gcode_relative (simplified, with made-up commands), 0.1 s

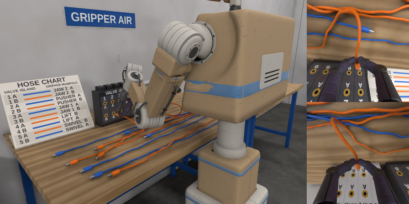R 482 -140 85, 37 -7 -92, 16 99 -1, 2, tips 0 -12 147, 0 6 148. L 482 172 84, 37 7 -93, -18 98 1, 2, tips 0 7 147, 0 -11 148. Base. Camera -349 735 416, 70 -66 -27, -69 -72 -3

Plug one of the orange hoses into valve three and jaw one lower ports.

T1 G91 G1 X7.6 Y16.1 Z-1.0 A0.2 B0.3 C2.6 S0.0
T2 G91 G1 X7.1 Y-17.1 Z-0.7 A-0.2 B0.4 C-2.3 S0.0
